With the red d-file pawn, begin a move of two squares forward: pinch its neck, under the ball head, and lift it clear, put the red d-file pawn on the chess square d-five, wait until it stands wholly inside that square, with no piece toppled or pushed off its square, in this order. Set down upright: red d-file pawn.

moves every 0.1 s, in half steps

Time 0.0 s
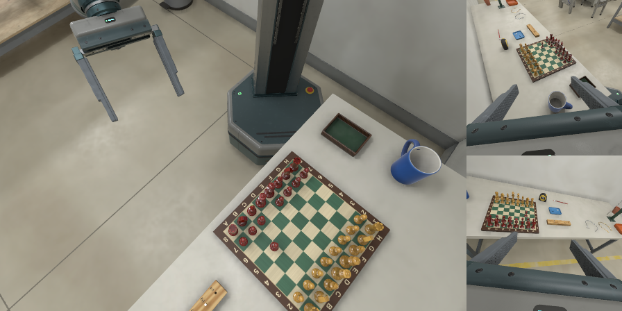C566 R459607324537558427417485446128e402624428 L631609304430567476459490591128e700607390

R501498503500500500491 L501498503
R512504494500502500500
R531514482503506499484
R560528462505512498500
R584542445508516497484e525500408
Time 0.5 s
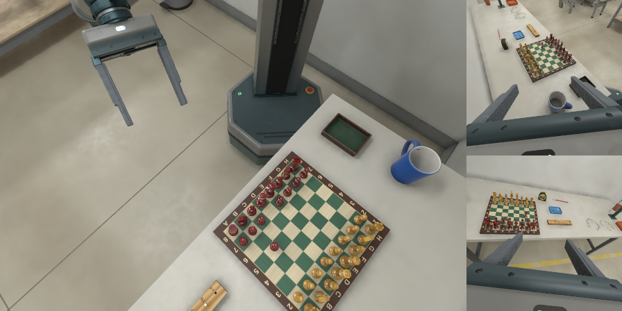C566 R465610320534559427415486449089e402623424 L631609304430567476459490591128e700607390

R600552435510520498500e549522379
R607556430511522496484e577546364
R613556428511522496500
R613558426509522495484
R613558428508522497500
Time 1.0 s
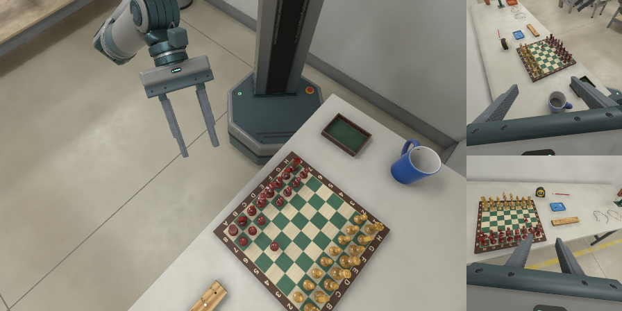C566 R486622305524564427408492462055e417631399 L631609304430567476459490591128e699607390

R613562428510522498484
R610564429510522498500
R608568428511522496495 L499498502
R604572428511522496500
R599576428511522496500e613522437
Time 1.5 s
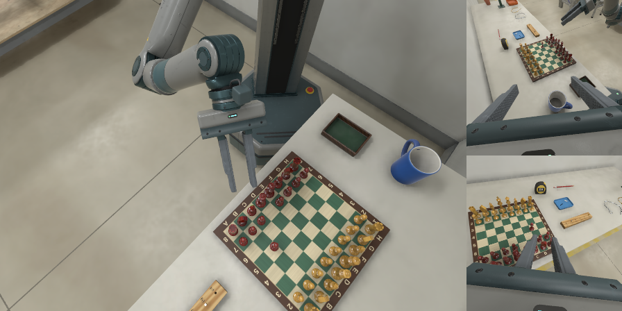C566 R508637289514570430403496477034e442641379 L632609304430567476459490591128e700607390

R595582428510522498500e600510444
R588588429510522498500e582496449
R573588435508520497500e566492456
R556582445508518497500e542484463
R533570458506514496500e526484473
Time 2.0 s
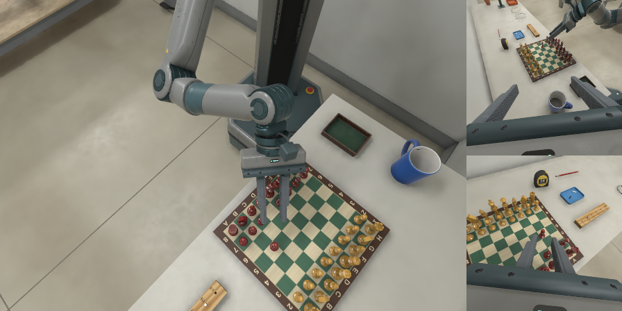C566 R524654276505574433400499491034e459641368 L632609304430567476459490591128e700607390

R517552470504510497500e517490484
R505536485
hold
hold
hold
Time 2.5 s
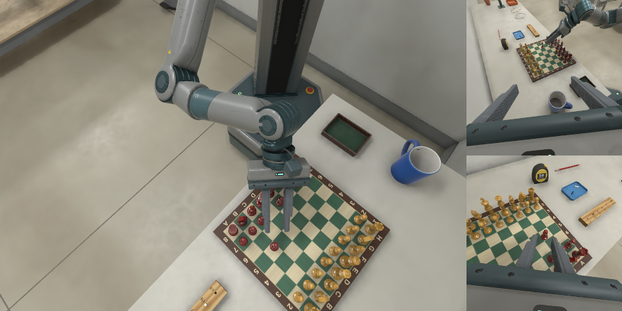C566 R525660273504575434400500494034e461640367 L632609304430567476459490591128e700607390

hold
hold
R497498501
hold
R496496503
hold
R496496503
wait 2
R499512488
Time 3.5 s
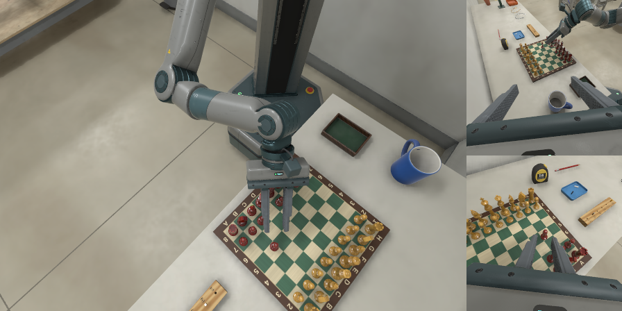C566 R525660273504575434400500494034e460640367 L632609304430567476459490591128e700607390

R499526475
R500538464
R500540462
R500536467
R501530474500500500500
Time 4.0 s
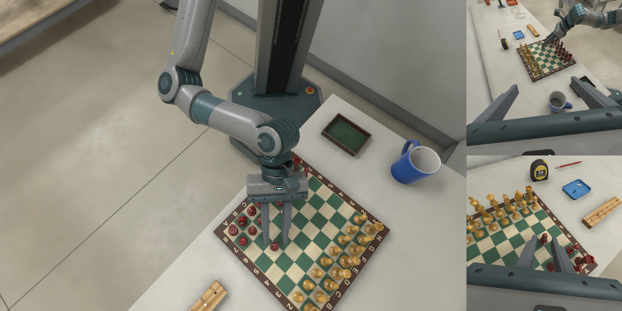C566 R525666266504575434400500494034e463641366 L632609304430567476459490591128e700607390

R500520482
R499512488
hold
hold
hold
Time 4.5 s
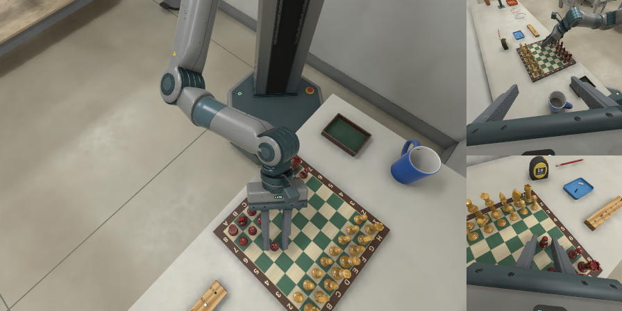C566 R525670263504575434400500494034e464641366 L632609304430567476459490591128e700607390

R499498502500500500476
hold
hold
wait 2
R497488501498500499496
R499474502e491480487
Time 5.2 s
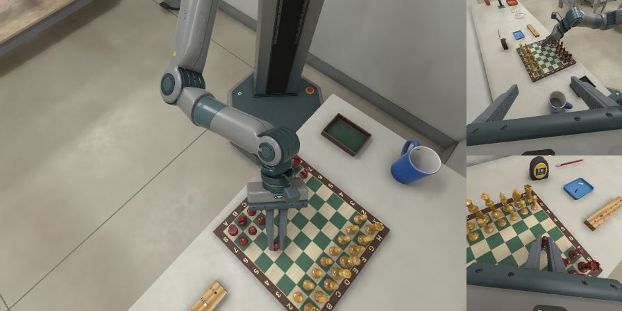C566 R525669263504575434400500494013e464641366 L632609304430567476459490591128e700607390

R498456504e484462477
R502442505e487456472
R507438512
R515442516
R512460512
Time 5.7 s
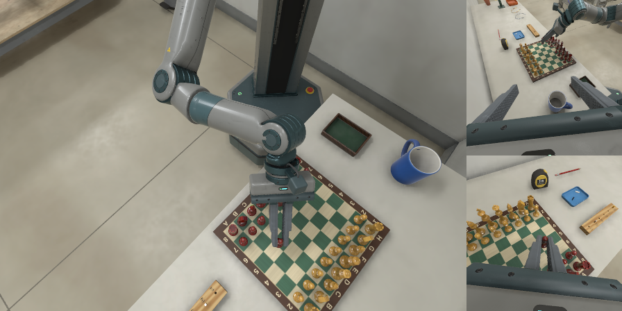C566 R527658265504575434400500494013e462634362 L632609304430567476459490591128e700607390

R507478508
hold
hold
hold
R516496517
R535500533
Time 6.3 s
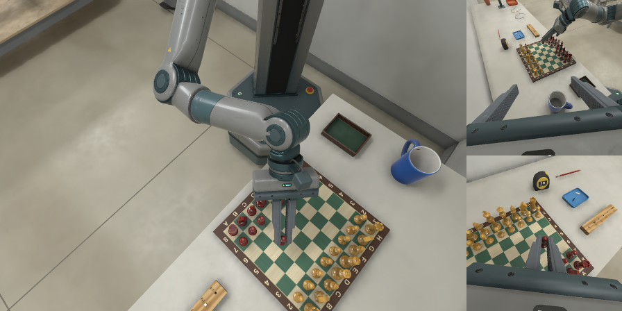C566 R529657266504575434400500494013e463633361 L632609304430567476459490591128e700607390

R549520546e517506497
R549542546e513508500
R536558535
R519560520
R506550510503500499500
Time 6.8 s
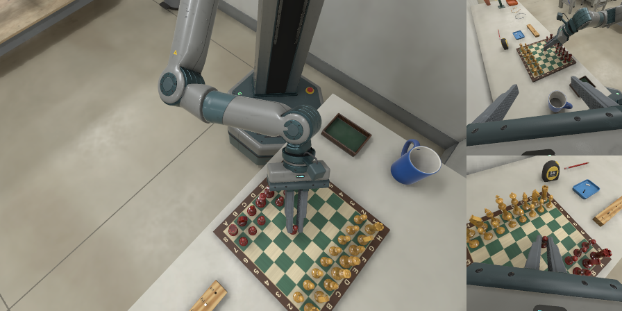C566 R537666273503575434400500494013e465636362 L632609304430567476459490591128e700607390

R500536504
R501520503
R498512504
hold
hold
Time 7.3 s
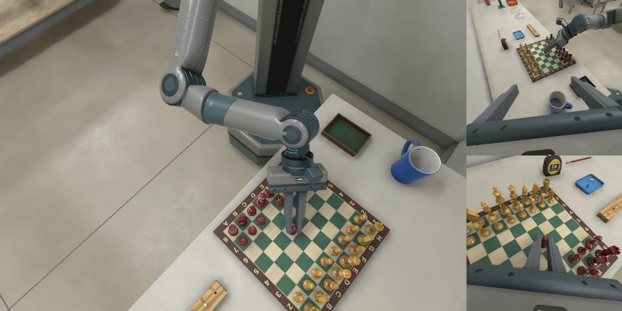C566 R537670273504575434400500494013e465638363 L632609304430567476459490591128e700607390

R497500501
hold
hold
R497500501500500500527
hold
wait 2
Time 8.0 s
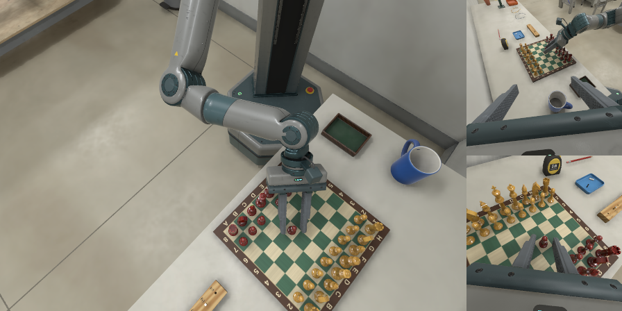C566 R537670273504575434400500494040e465638363 L632609304430567476459490591128e700607390

R498490508
R498480517
R498460532
R495434551
R495408566498500499524e468452478
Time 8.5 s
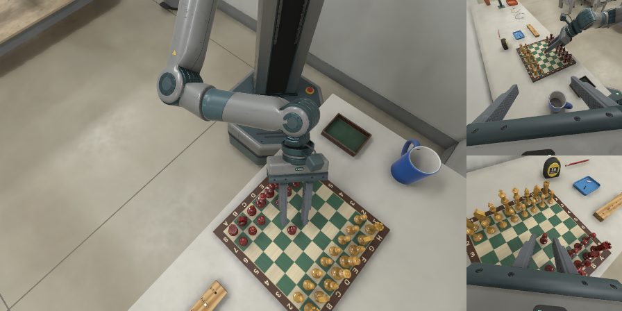C566 R537663279504575434400500494040e464638363 L632609304430567476459490591128e700607390

R493390574e453414460
R492390572500500500500e454398453
R493404561e464400456
R494430544e476420466
Re488448479
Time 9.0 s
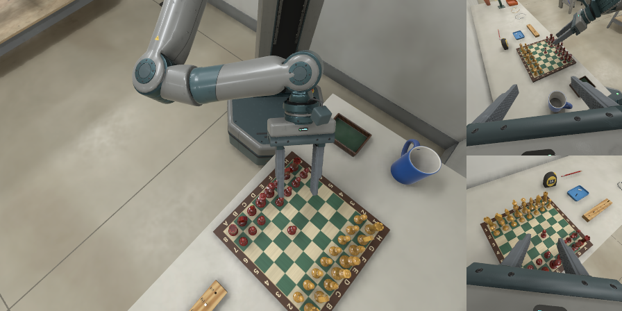C566 R536644291504574433400500494064e456621356 L632609304430567476459490591128e700607390

R495482511
hold
hold
hold
hold
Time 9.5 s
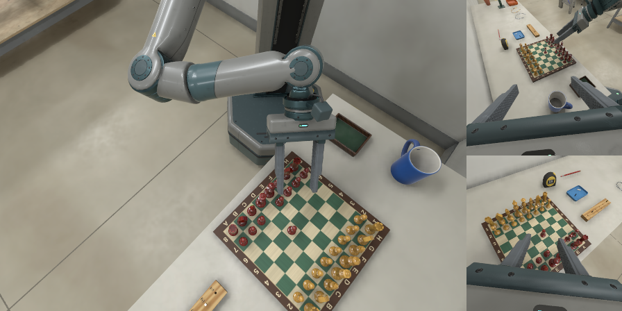C566 R536643291504575434400500494064e454618355 L632609304430567476459490591128e700607390

hold
hold
hold
hold
hold
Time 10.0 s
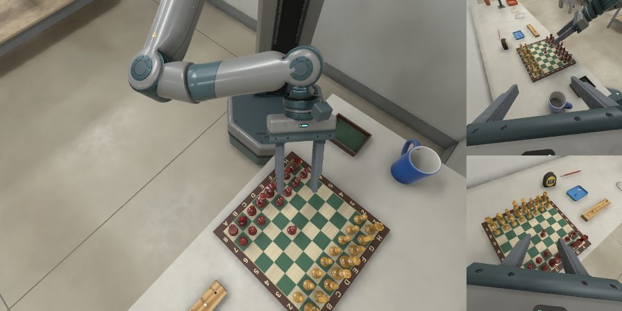C566 R536643291504575434400500494064e455618355 L632609304430567476459490591128e700607390

hold
hold
hold
hold
hold
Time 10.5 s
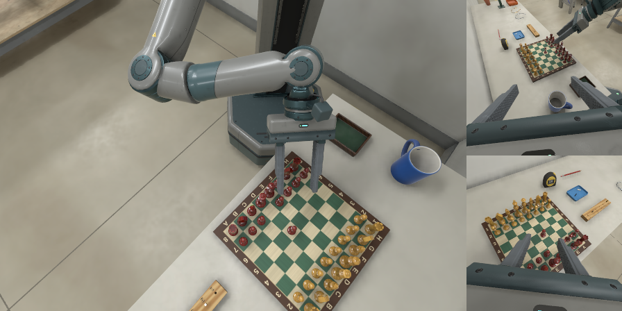C566 R536643291504575434400500494064e455618355 L632609304430567476459490591128e700607390

done
